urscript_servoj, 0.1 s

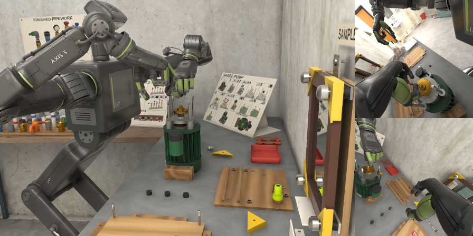R joints 118 84 -82 115 118 -74 6, 373 -283 345, 1 25 -97, 81 56 15, 43, tips 15 18 124, 24 75 125, 6 76 126, -10 40 66, -22 40 60. L joints 103 40 -80 120 114 -59 -8, 331 2 269, 0 -9 -100, -1 100 -9, 7, tips 20 -31 106, 18 -64 108, 6 -43 68, -10 -40 61, -22 -40 54. Torso joints 325. Base. Camera 724 -1033 487, -36 90 -25, 93 36 -5
servoj([2.0608, 1.4735, -1.4298, 2.0084, 2.0589, -1.2975, 0.1075]) # right
rq_move(142) # right
set_thumb([0.015, 0.018, 0.124]) # right
set_index([0.024, 0.075, 0.125]) # right
set_middle([0.006, 0.076, 0.126]) # right
set_ring([-0.010, 0.040, 0.066]) # right
set_little([-0.022, 0.040, 0.060]) # right
servoj([1.8026, 0.6925, -1.3979, 2.0892, 1.9852, -1.0279, -0.1390]) # left
rq_move(236) # left
set_thumb([0.020, -0.031, 0.106]) # left
set_index([0.018, -0.064, 0.108]) # left
set_middle([0.006, -0.043, 0.068]) # left
set_ring([-0.010, -0.040, 0.061]) # left
set_little([-0.022, -0.040, 0.054]) # left
set_torso([0.325])
set_base([0.000, 0.000, 0.0000])

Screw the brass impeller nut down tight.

servoj([1.8044, 0.6938, -1.3944, 2.0904, 1.9894, -1.0309, -0.1381]) # left
rq_move(235) # left
set_thumb([0.019, -0.031, 0.106]) # left
set_index([0.018, -0.063, 0.108]) # left
set_middle([0.006, -0.043, 0.073]) # left
set_ring([-0.010, -0.041, 0.063]) # left
set_little([-0.021, -0.040, 0.057]) # left
